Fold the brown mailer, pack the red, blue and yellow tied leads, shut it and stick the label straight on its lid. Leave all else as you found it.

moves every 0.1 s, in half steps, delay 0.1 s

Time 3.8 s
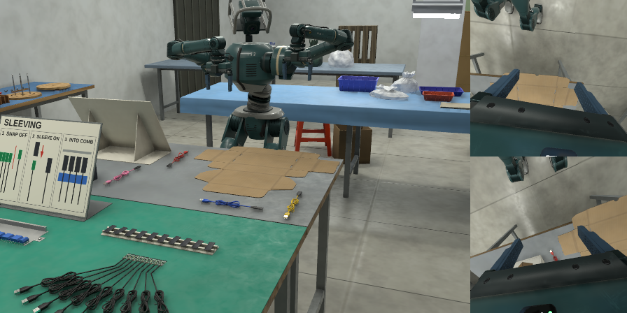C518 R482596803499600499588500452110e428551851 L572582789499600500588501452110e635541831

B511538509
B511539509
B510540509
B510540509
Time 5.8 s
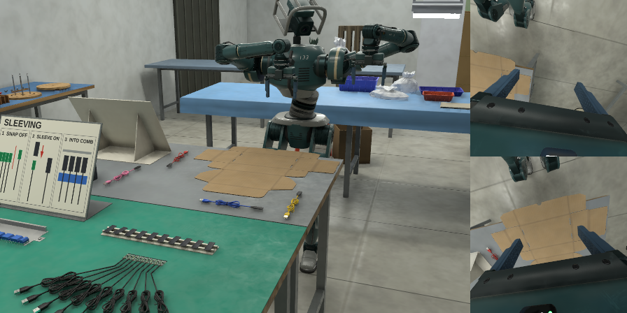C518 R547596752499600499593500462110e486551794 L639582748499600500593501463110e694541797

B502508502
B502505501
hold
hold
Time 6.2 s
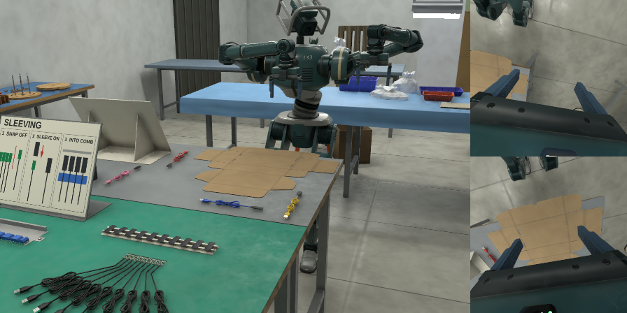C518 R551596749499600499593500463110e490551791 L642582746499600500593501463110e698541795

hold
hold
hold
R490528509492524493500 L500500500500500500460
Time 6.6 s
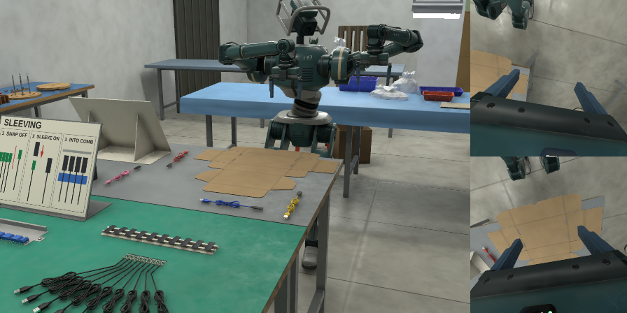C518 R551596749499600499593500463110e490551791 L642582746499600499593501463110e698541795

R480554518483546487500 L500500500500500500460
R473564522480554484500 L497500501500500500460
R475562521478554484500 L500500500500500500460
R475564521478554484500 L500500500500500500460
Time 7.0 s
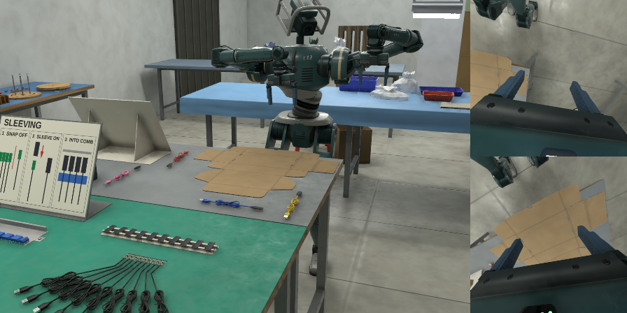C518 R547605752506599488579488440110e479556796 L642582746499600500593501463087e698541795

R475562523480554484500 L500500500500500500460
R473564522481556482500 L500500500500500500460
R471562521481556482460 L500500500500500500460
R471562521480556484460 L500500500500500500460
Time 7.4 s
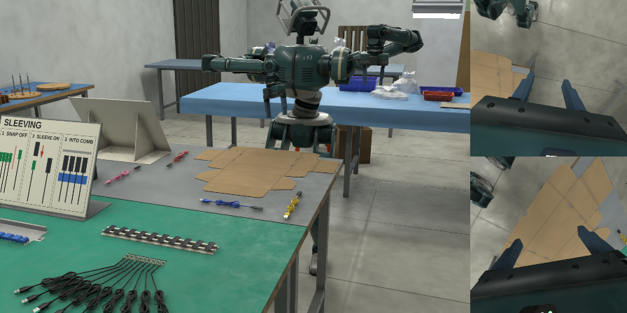C518 R542619757510595470546469417110e468564804 L642582746499600500593501463051e698542795

R471562521480554484460 L500500500500500500460
R471562521480554484460 L500500500500500500467
R469562521480556484464
R468560522478556484500
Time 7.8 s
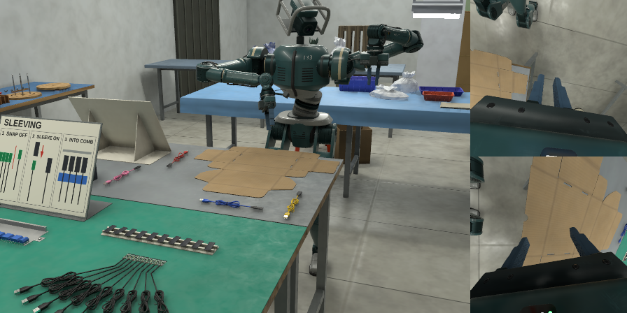C518 R535634762504587451500451413072e461579813 L642582746499600500593501463010e698542795

R471556521480550486500
R483534513488530491500
hold
R498500499500502500500
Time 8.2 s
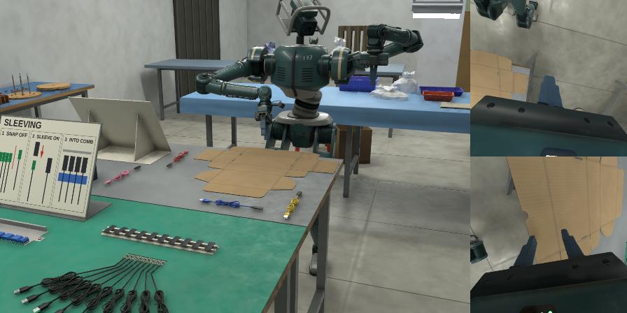C518 R530643766496581441471443423050e460588817 L642582746499600500593501463000e698541795

R500500500
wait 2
L501500498
L502504494498500499500
L502510488496502500500
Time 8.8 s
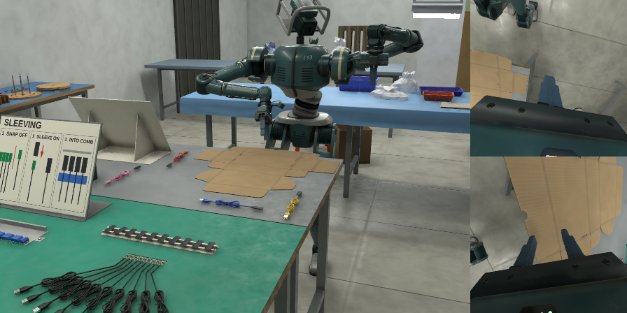C518 R530643766496581441470443423050e460588817 L642582746499600500593501463000e698541795

L501516481495502502500
L501522473492504504500e506516496
L504530465490506505500e506520496
L504536459486506503500e507526492
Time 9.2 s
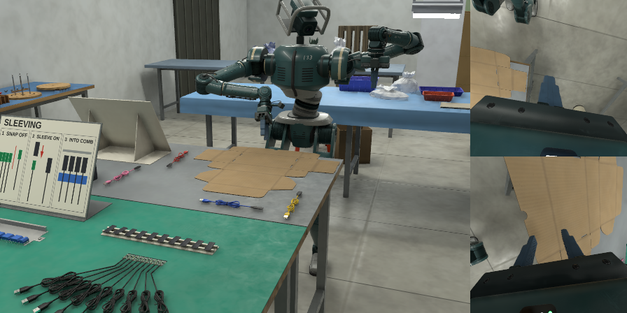C518 R530643766496581441471443423050e460588817 L642585742498600496592501462000e698544794

L503544452483508505500e508532490
L501550445482512504500
L499554440480516503500
L493560438478518502500e503546480
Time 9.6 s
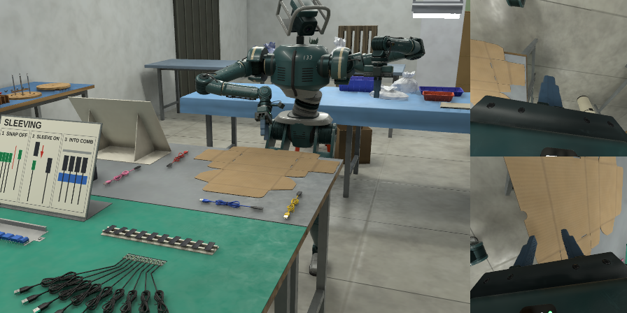C518 R530643766496581441471443423050e460588817 L643596730493598483589498454000e700553791

L487566436474522501500e503552480
L481570436472526500500e501554479
L470572436469532497500e498556476
L459572438467538496500e493554472
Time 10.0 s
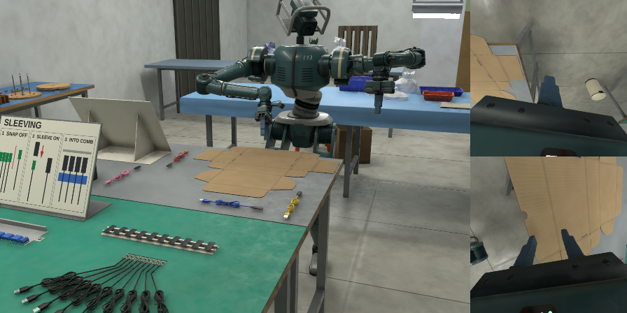C518 R530643766496581441471443423050e460588817 L640611716488593466580489441000e700565786

L444574445465544496500
L427572454462548494500e488560470
L409564464460554494500e480558467
L383538465450562497500e475558465
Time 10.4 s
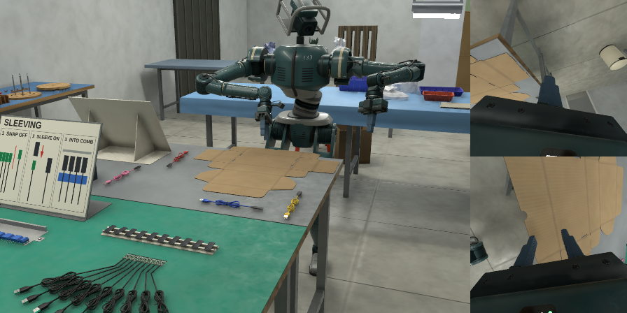C518 R530643766496581441471443423050e460588817 L627627705477583449555468423000e697578779

L356500464437570502500e467562462
L335458469425574507500e460558458
L332430483419572506500e455550456
L353420493421562505500e455540460
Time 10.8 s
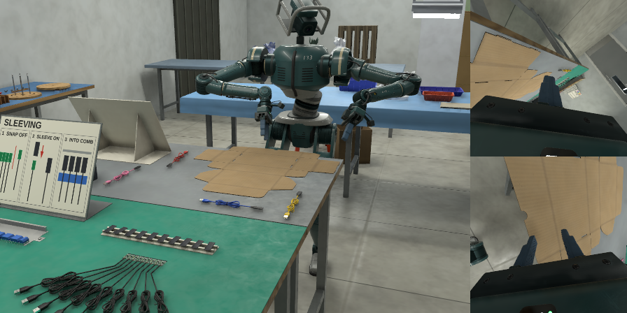C518 R530643766496581441471443423050e460588816 L600626699450558436520436426000e691588773

L386424496428548503500e460524464
L406434501432540499500e464512465
L412444512434540495500e463508467
L416454526437542492500e466506470
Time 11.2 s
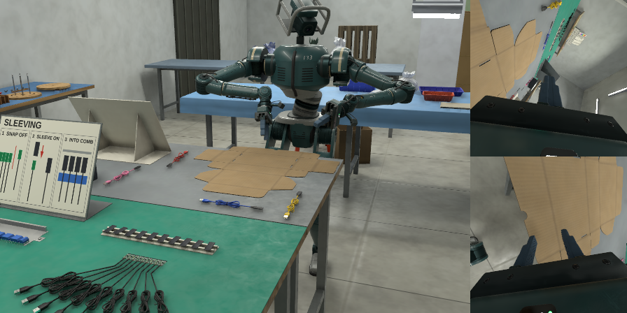C518 R530643766496581441471443423050e460588816 L573611698424522439499405468000e682594764

L417468540441544487500e463500467
L420482549440544482500e463494467
L426496556442546479500
L436512557445546476500
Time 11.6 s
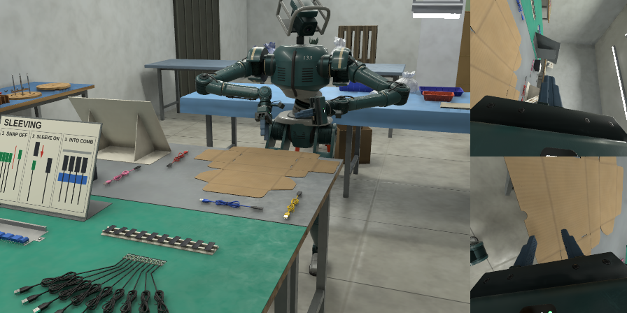C518 R530643766496581441471443423050e460588816 L555604706408506461486402516000e674594757

L443526556446544472500
L453538553450542469500e463486474
L464546544452538468500e466486477
L476554536453536466500e467486479
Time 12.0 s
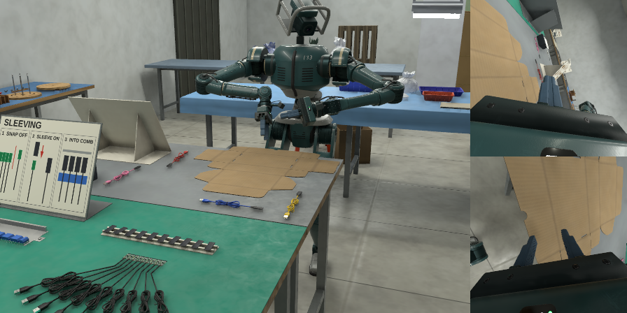C518 R530643766496581441471443423050e460588816 L542609718402516489480421558000e666591751

L485556524456532464500e467480479
L493558514458528463500e469474480
L500556506462526465500e470476483
L508552496464524465500e473480486
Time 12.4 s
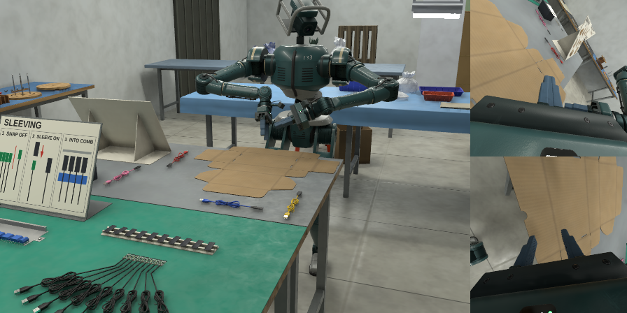C518 R530643766496581441471443423050e460588816 L538622724409541503481451585000e658587746

L512546490465520468500e477478487
L512540485468516471500e478482490
L513534481474512473500
L516528480477510476500
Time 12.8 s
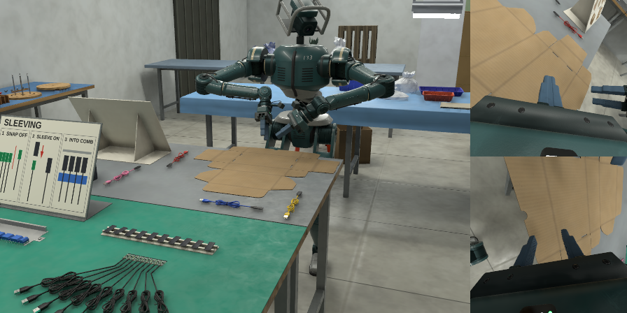C518 R530643766496581441471443423050e460588816 L540632722422563503487479597000e653583743

L515522482480508480500
L513516483483508483500
L507510486488506487500
L506506489493502491500
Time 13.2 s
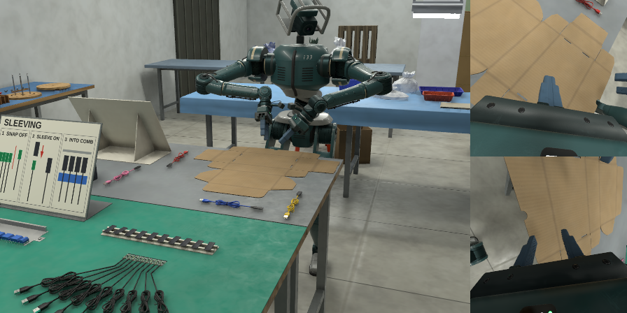C518 R530643766496581441470443423050e460588817 L544637718434575497493497600000e650579742

hold
hold
hold
L476524502
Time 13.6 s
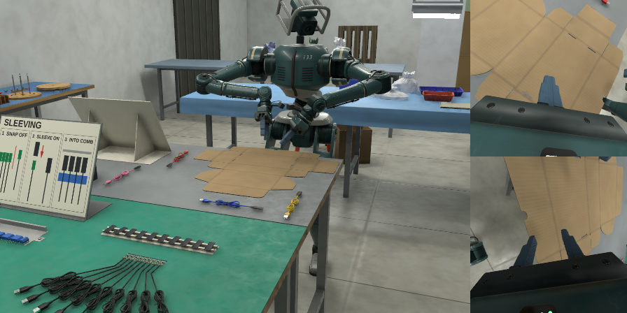C518 R530643766496581441471443423050e460588817 L544638717436577496493500600000e649578742

L452548502
L448556502
R502506501 L458550499498500499500
R511534506 L468546499
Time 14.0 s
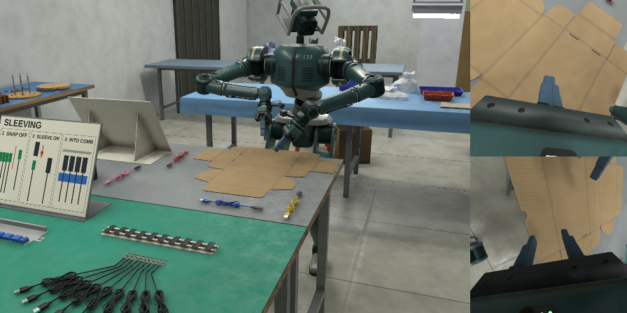C518 R530643766496581441470443423050e460588817 L536646717436577496493499600000e641583741

R516564508 L477546500
R514570497 L487542500
R509560486 L496538499
R504534489 L501522498
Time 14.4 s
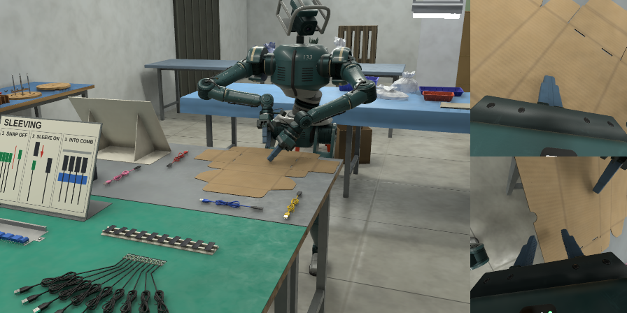C518 R533654767496581441471443423050e463595816 L531656718436577496493500600000e634589741

R500512496 L503518499
hold
hold
hold
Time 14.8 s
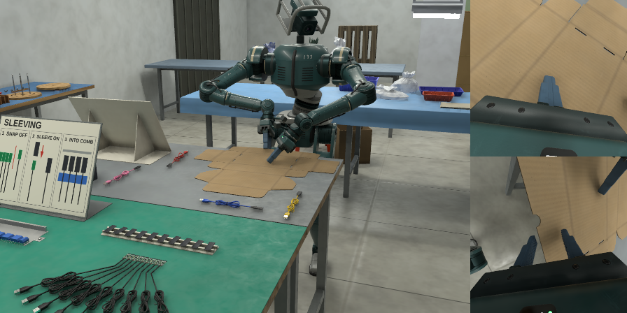C518 R533659765496581441471443423050e464598816 L531657717435576495493500600000e634590741

hold
hold
R497500497
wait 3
R495486490
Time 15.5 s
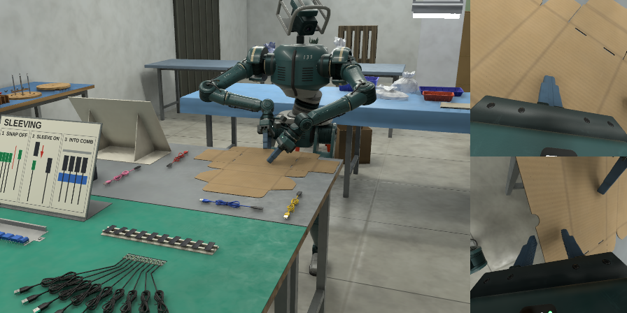C518 R533658765496581441471443423050e464597816 L531657717435576495493500600000e634590741

R492470480501502503500
R489464477507504505500
R489462472511506504500e505464474
R488462468514506503500
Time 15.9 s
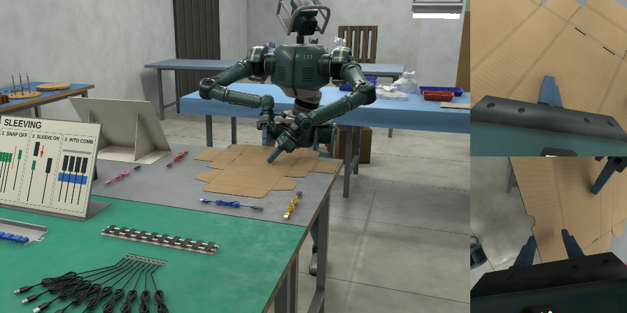C518 R531653763493583445470446421051e464594814 L531657717435576495493501600000e634590741

R490466464518506502500
R486472463523506502500
R486480463525506501500
R489492472519506501500
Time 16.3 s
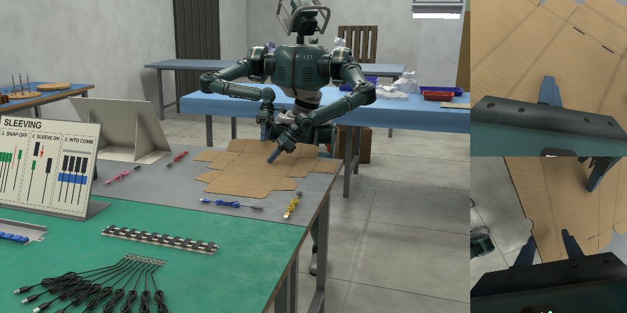C518 R529646757490591460468459415051e465586809 L531657716435576494493502600000e634590741

R492500482512504502460
R495504490506502502460
R496502492501502503460
R496502494499502502461
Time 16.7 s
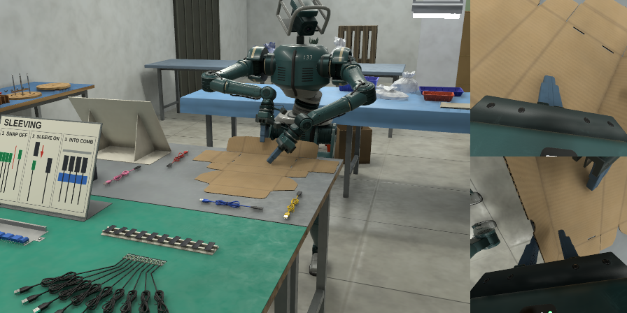C518 R528646755488594469467466412034e468584806 L531657716435576494493502600000e634590741

hold
hold
hold
hold
